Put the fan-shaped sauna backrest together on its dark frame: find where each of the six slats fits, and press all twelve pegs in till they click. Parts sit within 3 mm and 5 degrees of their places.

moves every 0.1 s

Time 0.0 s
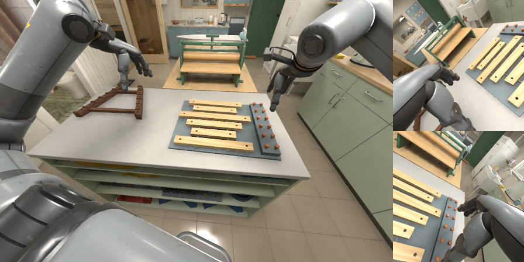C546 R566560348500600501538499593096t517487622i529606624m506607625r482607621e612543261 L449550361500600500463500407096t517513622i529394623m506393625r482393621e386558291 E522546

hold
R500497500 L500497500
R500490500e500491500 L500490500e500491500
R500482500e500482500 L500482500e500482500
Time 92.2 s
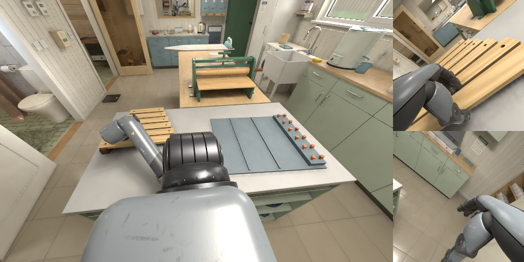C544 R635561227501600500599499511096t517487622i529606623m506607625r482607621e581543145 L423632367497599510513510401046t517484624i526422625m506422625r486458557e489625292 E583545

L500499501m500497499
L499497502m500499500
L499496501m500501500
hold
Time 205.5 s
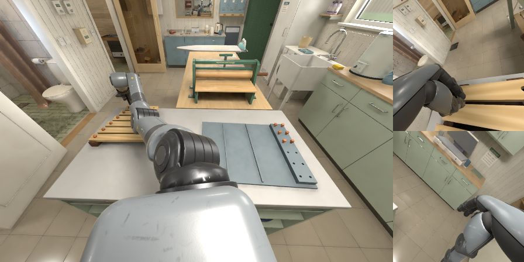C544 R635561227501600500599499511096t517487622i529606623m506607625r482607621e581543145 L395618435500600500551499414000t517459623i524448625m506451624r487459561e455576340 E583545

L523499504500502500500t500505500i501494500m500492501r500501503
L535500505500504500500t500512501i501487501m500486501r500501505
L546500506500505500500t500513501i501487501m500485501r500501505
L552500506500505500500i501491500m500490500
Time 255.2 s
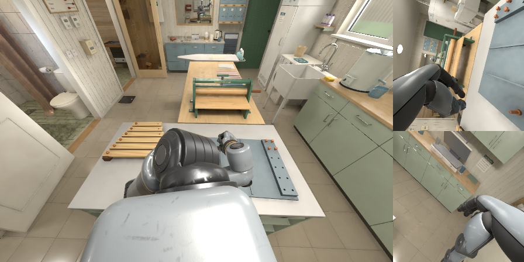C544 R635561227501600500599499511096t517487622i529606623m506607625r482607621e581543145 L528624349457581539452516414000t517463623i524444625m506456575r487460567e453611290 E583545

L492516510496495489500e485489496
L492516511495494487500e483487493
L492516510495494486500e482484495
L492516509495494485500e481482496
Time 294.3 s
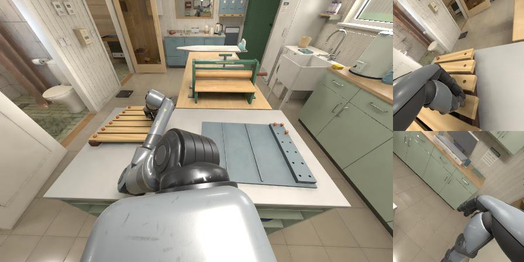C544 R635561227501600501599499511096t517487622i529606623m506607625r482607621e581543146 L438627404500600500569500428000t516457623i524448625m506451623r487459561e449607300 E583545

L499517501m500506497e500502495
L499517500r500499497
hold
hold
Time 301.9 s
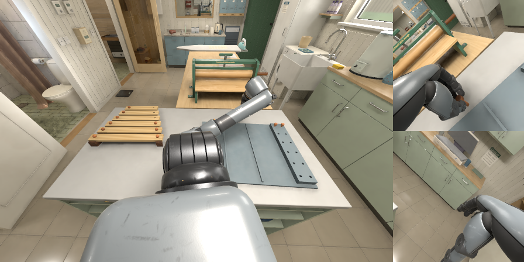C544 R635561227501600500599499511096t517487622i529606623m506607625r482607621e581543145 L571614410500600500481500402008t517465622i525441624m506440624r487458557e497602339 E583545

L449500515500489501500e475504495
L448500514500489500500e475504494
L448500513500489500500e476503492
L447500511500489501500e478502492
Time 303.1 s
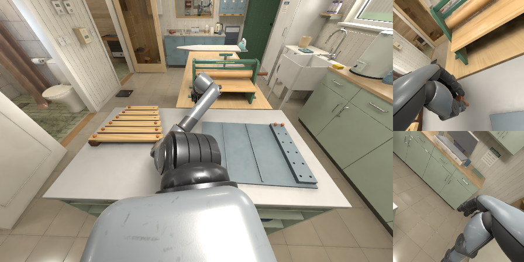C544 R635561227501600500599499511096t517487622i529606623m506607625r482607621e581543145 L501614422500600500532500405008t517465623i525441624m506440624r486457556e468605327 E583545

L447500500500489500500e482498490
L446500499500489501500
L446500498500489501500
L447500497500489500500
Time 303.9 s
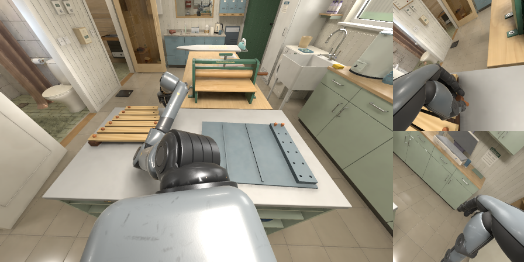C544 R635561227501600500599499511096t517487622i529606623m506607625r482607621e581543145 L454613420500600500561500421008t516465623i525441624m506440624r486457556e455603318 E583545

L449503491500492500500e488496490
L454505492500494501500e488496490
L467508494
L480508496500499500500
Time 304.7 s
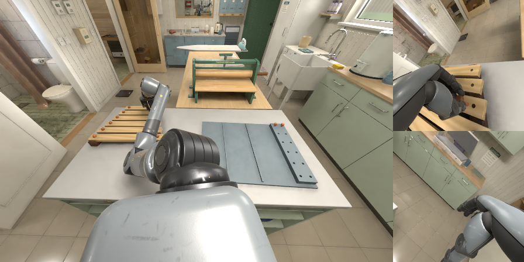C544 R635561227501600500599499511096t517487622i529606623m506607625r482607621e581543145 L432617416500600500568500427008t516465623i525441624m506440624r486457556e450601313 E583545

L501500500
L501502500
L502504501
L503505501
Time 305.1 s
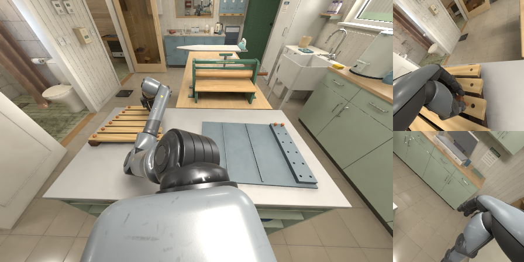C544 R635561227501600500599499511096t517487622i529606623m506607625r482607621e581543145 L432618417499600500568500427008t516465623i525441624m506440624r486457556e450602313 E583545

L503505501
L502506501
L501506500
L500505500
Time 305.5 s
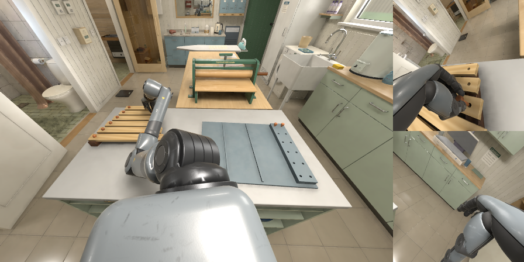C544 R635561227501600500599499511096t517487622i529606623m506607625r482607621e581543145 L433620417499600500568500427008t516465623i525441624m506440624r486457556e451602313 E583545

L500505500
L500505500
L500504500
L500504500
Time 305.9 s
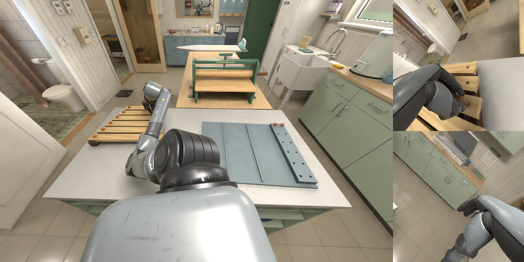C544 R635561227501600500599499511096t517487622i529606623m506607625r482607621e581543145 L433623417499600500568500427008t516465623i525441624m506440624r486457556e451603312 E583545

L500505500
L500506500
L500506500
L500505500
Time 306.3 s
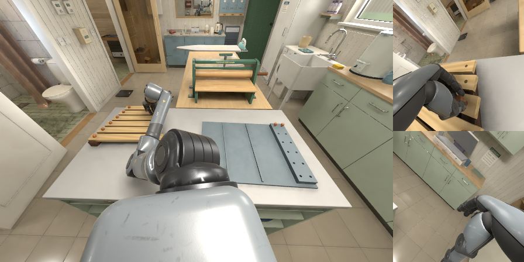C544 R635561227501600500599499511096t517487622i529606623m506607625r482607621e581543145 L433625417500600500568500427008t516465623i525441624m506440624r486457556e452604312 E583545

L500504499
hold
hold
hold
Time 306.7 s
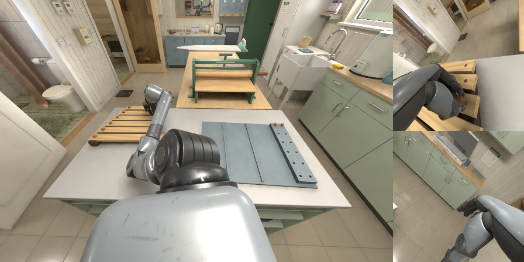C544 R635561227501600500599499511096t517487622i529606623m506607625r482607621e581543145 L433626417499600500568501427008t516465623i525441624m506440624r486457556e452604312 E583545

Lt501492498i500504499m500504499
Lt501500500i500501500m500501500
Lt500501500i500499500m500499500
Lt500501500i500498500m500498500
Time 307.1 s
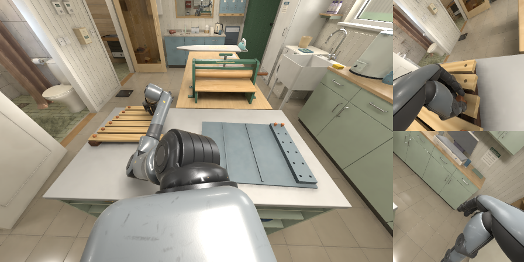C544 R635561227501600500599499511096t517487622i529606623m506607625r482607621e581543145 L433625417499600500568501427011t517467623i525441624m506440624r486457556e452604312 E583545

Lt500501500i500497500m500497500
Lt500502500i500497500m500497500
hold
hold
Lt500501500i500499500r500502504
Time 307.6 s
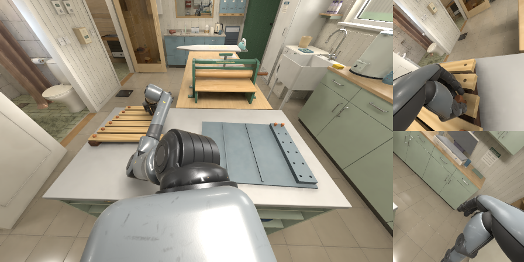C544 R635561227501600500599499511096t517487622i529606623m506607625r482607621e581543145 L433626417499600500568500427017t516470623i525437624m506436624r486457556e452604312 E583545

Lt500501500i500499500m500499500r500503506
L500495500i500498500r500502507
L499486500t500501500r500501506
L500483501500500499500t500496500i500504500m500504500r500500505
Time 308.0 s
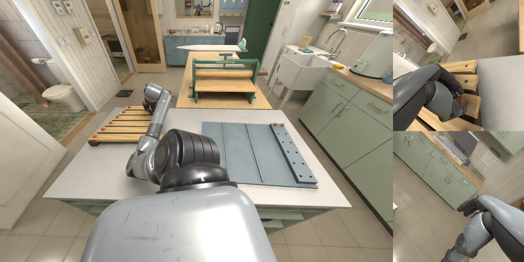C544 R635561227501600500599499511096t517487622i529606623m506607625r482607621e581543145 L433623417499600500568500427018t516470623i525435624m506435624r487460564e451603312 E583545

L501488503i500504500
L501494503i500504500
L500497502t500496500i500504500m500504500
Lt500496500i500504500m500504500
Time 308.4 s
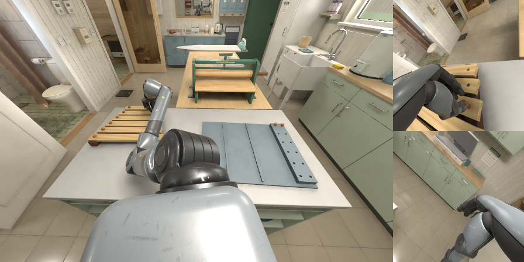C544 R635561227501600500599499511096t517487622i529606623m506607625r482607621e581543145 L433620418500600500568500427010t516466623i525440624m506440624r487460567e451602314 E583545

L500501500i500505500
Lt500496500i500505500m500504500
L500502500t500496500i500505500m500504500
L500505500t500496500i500505500m500504500
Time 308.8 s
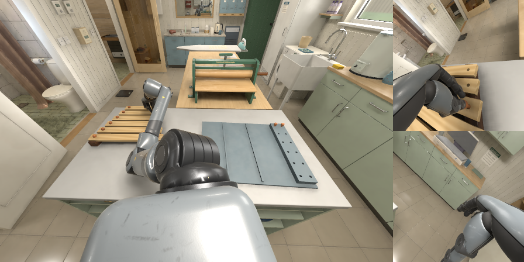C544 R635561227501600500599499511096t517487622i529606623m506607625r482607621e581543145 L433620418500600500568500427000t516461623i524446625m506445624r487460567e451602314 E583545

L500509500i500502500m500502500
L500510499t501495499i500503499m500502500r500500499
L500512499t502488496i499507498m500504499r500500497
L500514500t502485494i499508497m500505498
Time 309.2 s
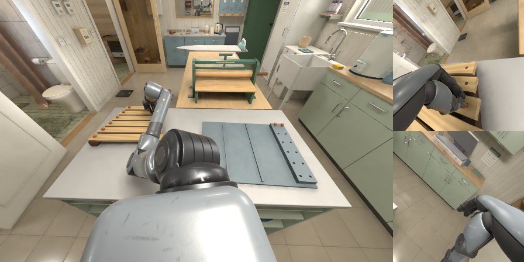C544 R635561227501600500599499511096t517487622i529606623m506607625r482607621e581543146 L433624418500600500568500427000t516459623i524448625m506449623r487460566e452603314 E583545

L500515500499500500500t501491497i500505498m500502499r500500497
L499518500t502491497i500506498m500503499r500500497
L499521501t502490497r500500497
L499519501t502489496i499507497
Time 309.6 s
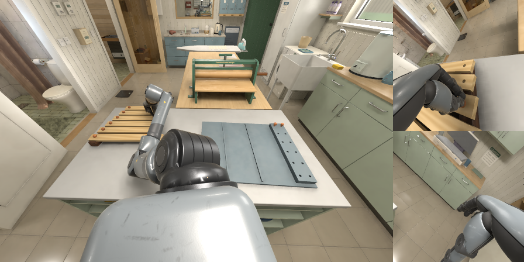C544 R635561227501600501599499511096t517487622i529606623m506607625r482607621e581543146 L433627418500600500568500427000t516457623i524448625m506450623r487460562e452604313 E583545

L499517500t502488496i499508497m500504499r500499498
L499518500t503487495m500504498r500499498
Lt503486495i499509497m500505498
Lt503485494i499509496r500499498
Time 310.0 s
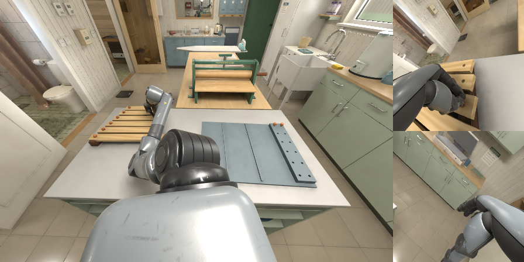C544 R635561227501600501599499511096t517487622i529606623m506607625r482607621e580543147 L433627419499600501568501427000t516457623i524448625m506450623r487459559e452605314 E583545

Lt503485494i499510496m500506498
Lt503483493m500506497r500499498
L499509501i499510496
L501493501
L512482503499502499500t503486494i499508496m500504497e497495504
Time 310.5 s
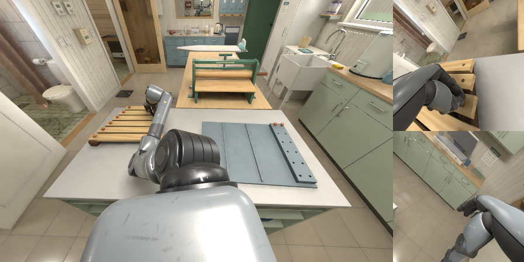C544 R635561227501600500599499511096t517487622i529606623m506607625r482607621e581543145 L434626418500600499568499427000t516456623i524448625m506450623r486458557e453604313 E583545

L531479505500506500500t502498498i500499499m500496500r500501504e500496506
L545485504501509500500t501511501i501489500m500487502r500500506
L552492504501511500500t501516501i501487501m500485502r500502509
L553497505500511500500i501488500
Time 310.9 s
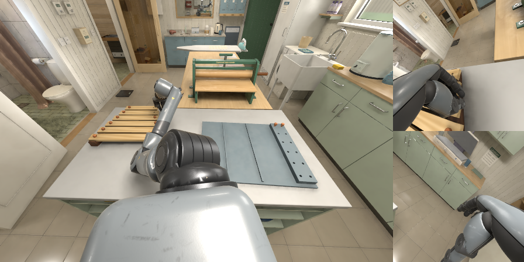C544 R635561227501600500599499511096t517487622i529606623m506607625r482607621e581543146 L451620420500600500559500419008t517464623i525440625m506439624r487458563e455604316 E583545

L552500506499511499500i501494500
L552500505499511499500
L553500503500511500500
L553498502500511500500e512501509
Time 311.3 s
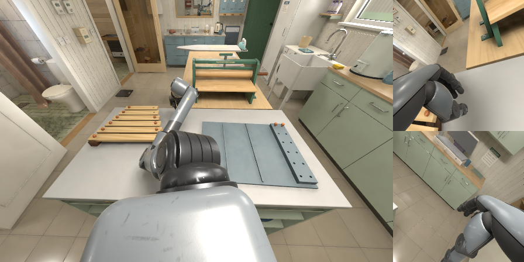C544 R635560227501600500599499511096t517487622i529606623m506607625r482607621e581543145 L475620422500600499544500410022t517472623i525434625m506434625r487460567e461606319 E583545

L553498501500511499500e512500510
L553500501500510499500e514501510
L552500501500510499500e515502511
L552499500500511499500e516501511
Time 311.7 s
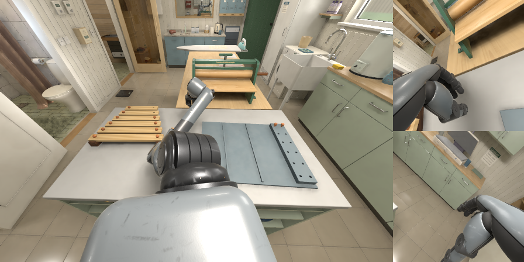C544 R635561227501600500599499511096t517487622i529606623m506607625r482607621e581543145 L498620422500600499530499404022t517472623i525434625m506434625r487460567e467607324 E583545

L553499498500511500500e517500511
L553499497500511500500e518499511
L552499497500511499500e519499512
L552499497500511499500e520499512
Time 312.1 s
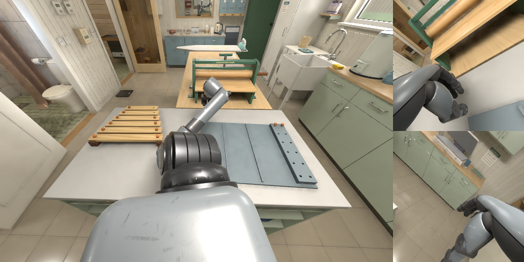C544 R635561227501600500599499511096t517487622i529606623m506607625r482607621e581543145 L522620421500600499513499401022t517472623i525434625m506434625r487460567e475606330 E583545

L552499496500511499500e521498511
L553499495500511499500e522497511
L553499494500511499500
L552499493500511499500
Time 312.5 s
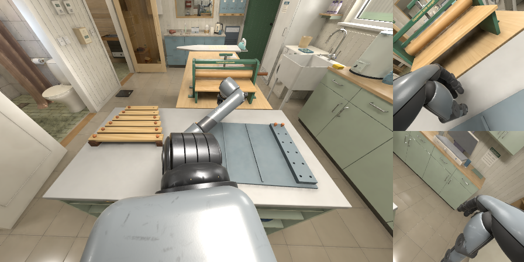C544 R635561227501600500599499511096t517487622i529606623m506607625r482607621e581543145 L545619419501600499496499400022t517472623i525434625m506434625r487460567e485605335 E583545

L552499492500511499500
L552499492500511500500
L552499491501511500500
L552498490501511499500
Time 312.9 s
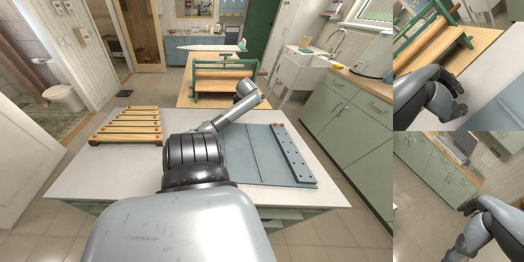C544 R635561227501600500599499511096t517487622i529606623m506607625r482607621e581543145 L569619415500600499479499402022t517472623i525434625m506434625r487460567e497603338 E583545

L552499489500511499500e527492507
L552498489500511499500
L551499488500510499500
L551499488500510499500
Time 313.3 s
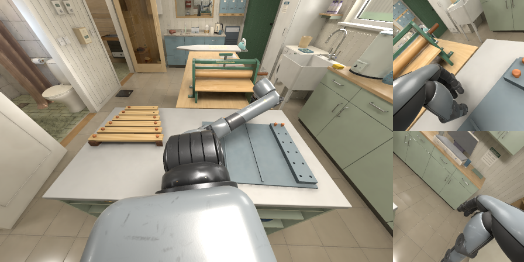C544 R635561227501600500599499511096t517487622i529606623m506607625r482607621e581543145 L592619410500600499464499407022t517472623i525434625m506434625r487460567e511599341 E583545

L551500487500511499500
L550501486500510499500
L547503486500508499500
L538505488500505499500
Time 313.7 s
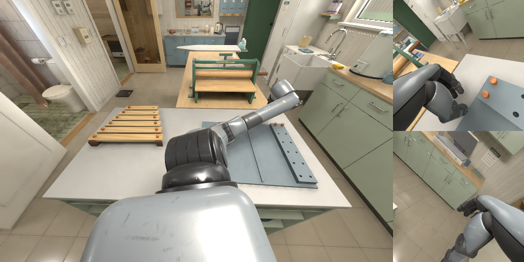C544 R635561227501600500599499511096t517487622i529606623m506607625r482607621e581543145 L613619405500600498451499413022t517472623i525434625m506434625r487460567e526594340 E583545

L525508491
L513508495
L505504498
hold
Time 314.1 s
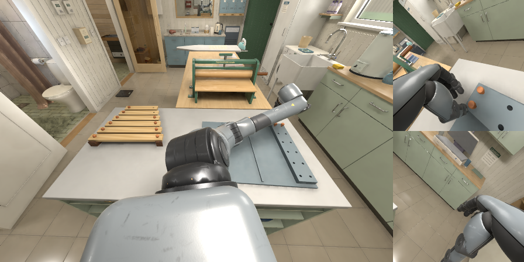C544 R635561227501600500599499511096t517487622i529606623m506607625r482607621e581543145 L621622402501600498449499414022t517472623i525434625m506434625r487460567e531593338 E583545

hold
hold
L501504498501500500500
L502509495502500501500
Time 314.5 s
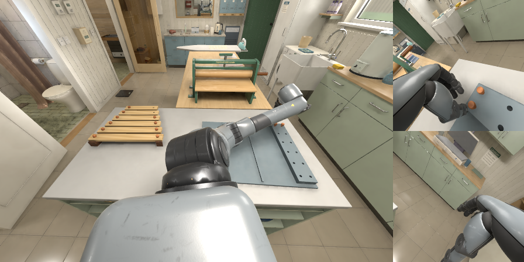C544 R635561227501600500599499511096t517487622i529606623m506607625r482607621e581543145 L621623402501600499449499414022t517472623i525434625m506434625r487460567e531593337 E583545

L503514494
L503516495
L501516498
L500514499t500498500i500503500m500503500
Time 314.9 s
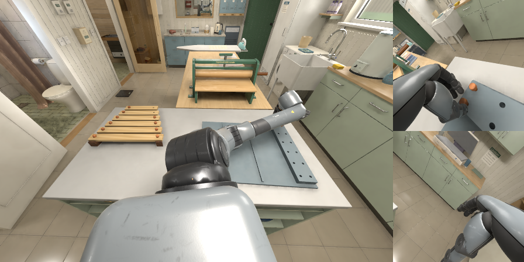C544 R635561227501600500599499511096t517487622i529606623m506607625r482607621e581543145 L622629400500600500449500414022t517472623i525434625m506434625r487460567e531595336 E583545

L500510500t500496500i499505500m500505500
L500506500t500496500i499506500m500505500
L500503500t500496500i499506500m500506500
Lt500497501i499506500m500506500
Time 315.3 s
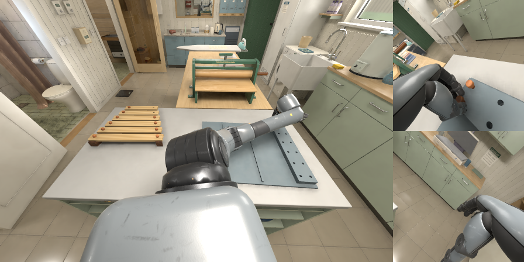C544 R635561227501600500599499511096t517487622i529606623m506607625r482607621e581543145 L622632400500600500449500414013t517468623i525440625m506439625r487460567e531596335 E583545

Lt500501500i500501499m500501499
Lt500493498i500503498m500502498r500500499
Lt501485494i500506497m500505496r500500497
Lt502480493i499508497m500508496
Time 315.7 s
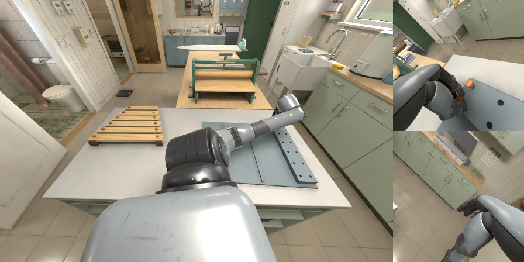C544 R635561227501600500599499511096t517487622i529606623m506607625r482607621e581543145 L622632400500600500449500414010t517467623i525442624m506440624r487460566e531596335 E583545

L500498500t502482494r500500497
L499490500t501489497i499506498m500506498r500500497
L498479500t501490497r500500497
L494469503500499500500r500500497
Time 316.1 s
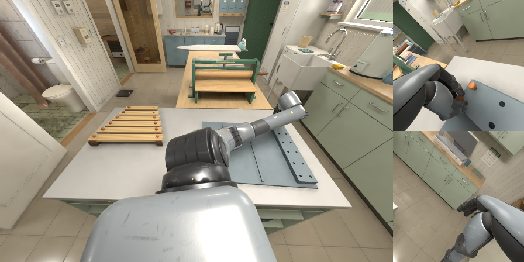C544 R635561227501600500599499511096t517487622i529606623m506607625r482607621e581543145 L622628400500600500449500414009t517466623i525442624m506440624r487460562e531595336 E583545

L487464508500497500500r500500497
L473469515500494500500e485494512
L459479522500492500500t502488496m500507497r500499498
L452489525500491501500t502486496i499508498m500508497r500499498
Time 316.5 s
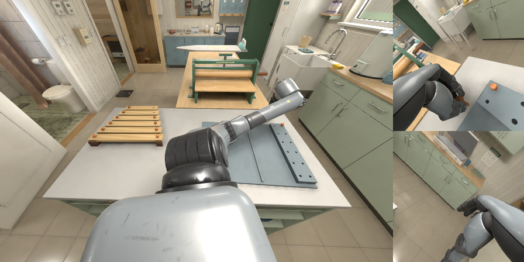C544 R635561227501600500599499511096t517487622i529606623m506607625r482607621e581543145 L611615406501600501457501410009t517466623i525442624m506440624r487459559e524593341 E583545

L451496526500490501500t502484494m500509496
L451499525500490500500t502483494i499509497r500499499
L450500523500490500500t502486495i499507497m500507496
L449500521500489501500t501489496m500507497r500499499
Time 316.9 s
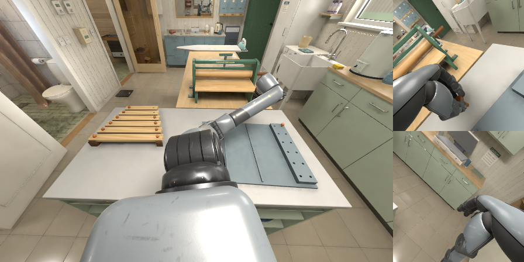C544 R635561227501600500599499511096t517487622i529606623m506607625r482607621e581543145 L589614417501600501471501404008t517466623i524442624m506441624r487458557e512596343 E583545

L448500520500489501500i500506498r500499499
L448500520500490500500t501486495i499507497
L448501519499490500500t501488496i500506498
L448501517499489501500t502486496i499507498e474501500
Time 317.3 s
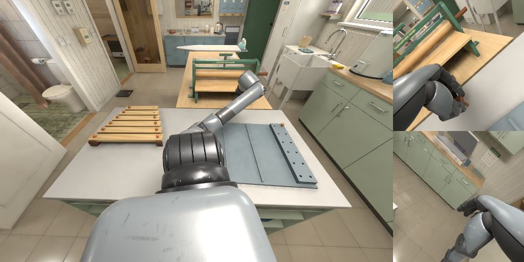C544 R635561227501600500599499511096t517487622i529606623m506607625r482607621e581543145 L566614426501600500486500401008t517466623i524442624m506441624r486457556e501598343 E583545

L447500515500489501500t502488496i500506498
L447499514500490500500t501489497m500506498
L446500513500490500500t501488496
L446501512500489501500t501486496i499507498m500507497
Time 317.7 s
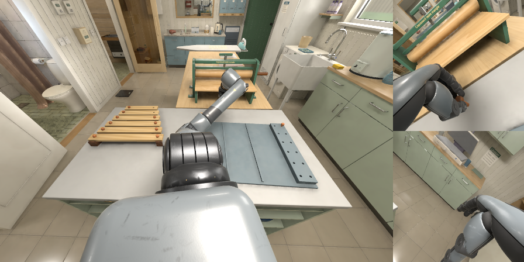C544 R635561227501600500599499511096t517487622i529606623m506607625r482607621e581543145 L542614433501600500502500400009t517466623i524442624m506441624r486457556e490599342 E583545

L446500510500489501500t501488496i500506498
L446500509500489501500t501489497i500504499m500507497
L445500508500489501500t501489497e478499494
L445500506500489500500t501487496i500503499m500509496e478499494
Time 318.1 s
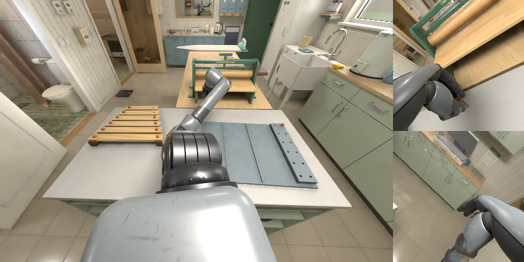C544 R635561227501600500599499511096t517487622i529606623m506607625r482607621e581543145 L518614437500600500519500402007t517466623i524444624m506440625r486457556e481599339 E583545

L445500504500489500500t501486495i500504498e480500493
L445501503500490501500t501485495i500505498m500510495
L445500503500490501500t501484494
L445500501500489500500m500511495
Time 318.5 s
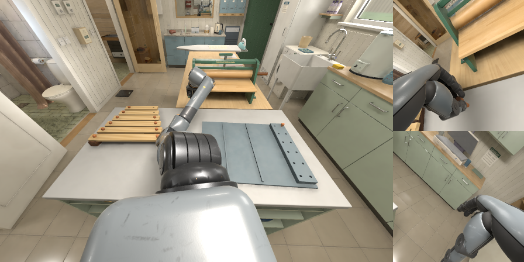C544 R635561227501600500599499511096t517487622i529606623m506607625r482607621e581543145 L493614439500600500535500406007t517465623i524444624m506440625r486457556e473599336 E583545

L445500499500489500500
L445500498500490501500
L445501497500490501500e482496493
L445501495500489500500e482495492
